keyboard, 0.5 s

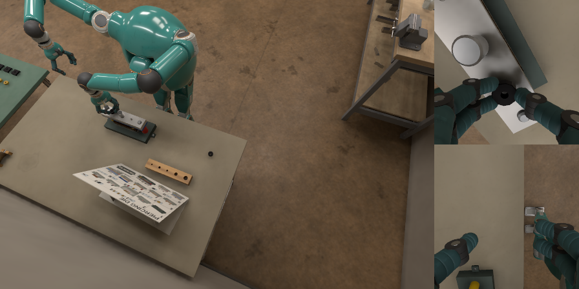R -824 914 862, 0 100 0, 37 0 93, 62, tips 0 -40 145, 12 39 147, -12 39 147. L -577 984 629, -1 100 0, -84 -1 -55, 16, tips 0 16 144, 12 -16 146, -12 -16 146. Base. Camera 1983, -2 92 40, 100 2 0

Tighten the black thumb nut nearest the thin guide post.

L> d1 w3 e63 x15
